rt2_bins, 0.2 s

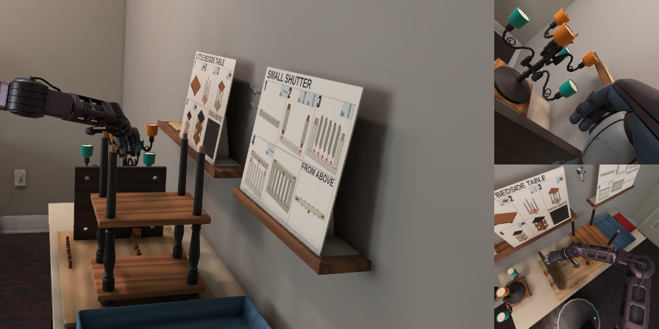R 524 -150 320, 27 25 -93, 28 90 32, 42, tips 13 12 105, 17 67 106, 3 67 106, -10 67 102, -23 69 92. Base. Camera 264 -1847 707, 36 91 -23, 93 -35 9

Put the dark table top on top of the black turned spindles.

0 127 138 122 113 139 150 125 128 128 128 128 128 128 128 128 128 128 128 128 128 128 128 128 128 128
